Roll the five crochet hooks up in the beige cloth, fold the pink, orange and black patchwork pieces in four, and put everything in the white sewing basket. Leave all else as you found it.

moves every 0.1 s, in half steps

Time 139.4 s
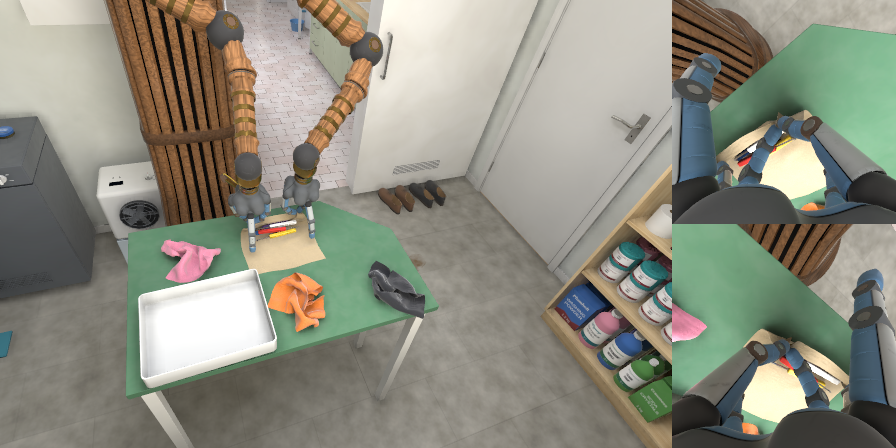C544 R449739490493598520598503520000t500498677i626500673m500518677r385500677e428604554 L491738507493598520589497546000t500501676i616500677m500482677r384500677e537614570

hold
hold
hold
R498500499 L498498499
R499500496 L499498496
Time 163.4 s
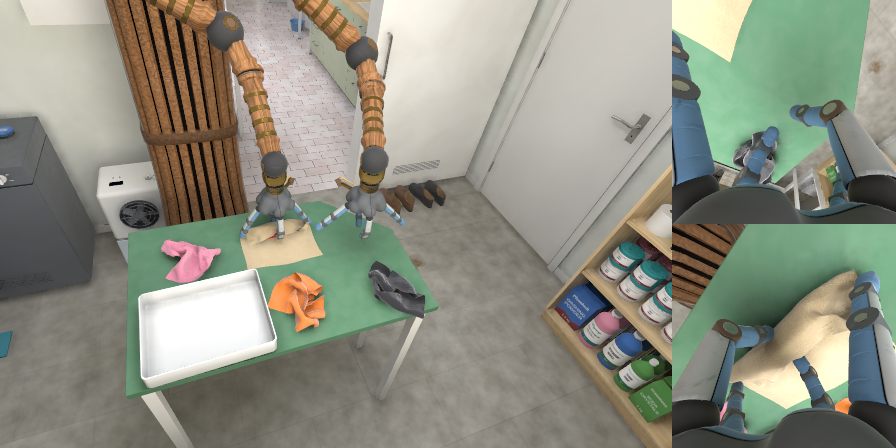C544 R471748491500600500535499406046t500467679i624500674m500533679r380500676e428604553 L545727477500600500484500599030t500525679i646500658m500475679r354500657e534618573

hold
R495502503
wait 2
Rt500513494i504500498m500479491r497500498
Rt500502497i513500491m500493495r488500493
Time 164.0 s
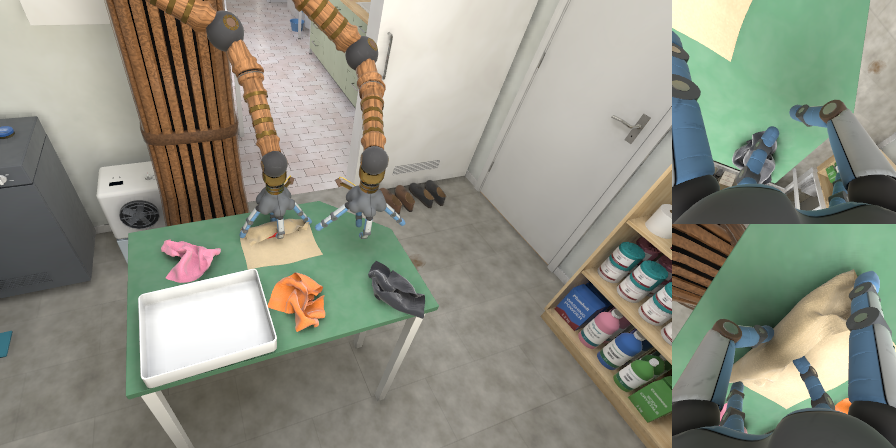C544 R471748492500600500535499406046t500467679i624500674m500533679r380500676e428604554 L545727477500600500484500599030t500525679i646500658m500475679r354500657e534618574

Rt500490500i519500486m500508500r481500487
Rt500487500i514500489m500513500
Rt500487501i509500493m500516501r488500491
Rt500493501i507500494m500510501r490500492
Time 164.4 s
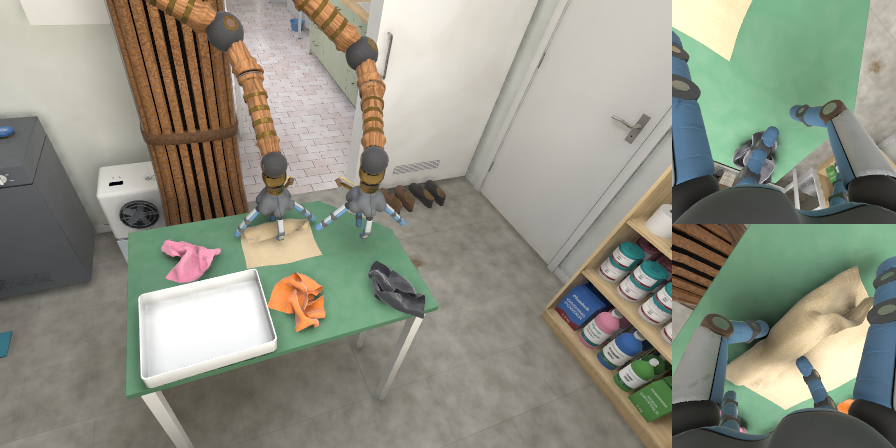C544 R471748492500600500535500406069t500455679i641500662m500544678r361500663e428605554 L545727477500600500484500599030t500525679i646500658m500475679r354500657e534618574

Rt500498500m500503500
hold
R498496501m500499500
hold
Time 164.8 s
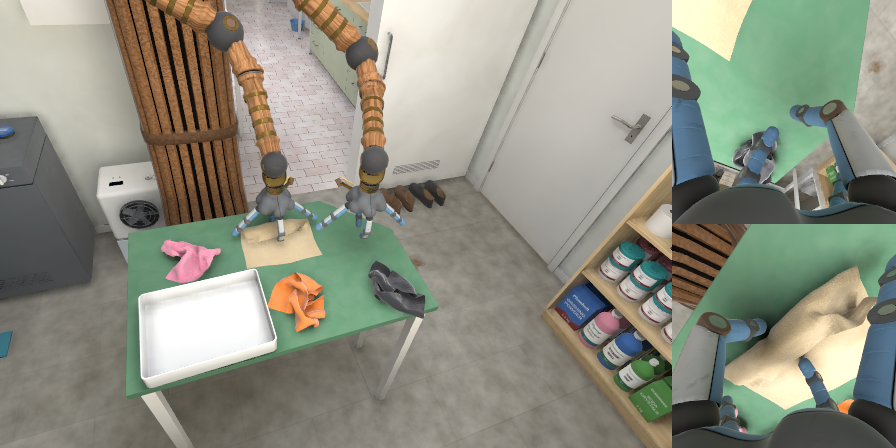C544 R471748492500600500535500406074t500453679i646500658m500547679r355500658e428605554 L545727477500600500484500599030t500525679i646500658m500475679r354500657e534618574

R498498499
R498498499
R498496499
hold
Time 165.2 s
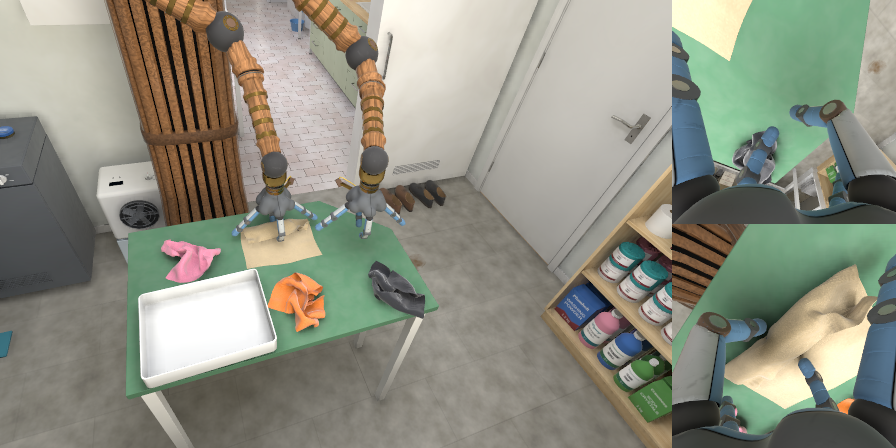C544 R471748491500600500535500406074t500453679i646500658m500547679r354500658e428605553 L545727477500600500484500599030t500525679i646500658m500475679r354500657e534618574

hold
R498498499
hold
hold
hold
